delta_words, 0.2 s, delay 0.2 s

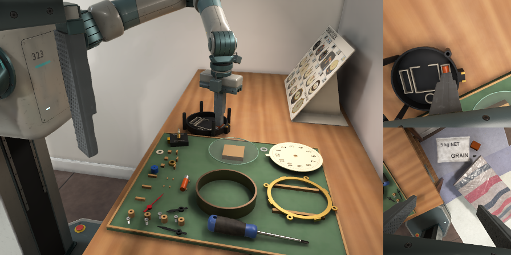R -157 159 215, 0 100 0, -74 0 -68, 128. L 90 473 907, 0 100 0, 85 0 -53, 0. Base. Camera 508, 0 48 88, 100 0 0

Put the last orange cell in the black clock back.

R right 0 L up 5 tipaway 0 open 22 B500500500
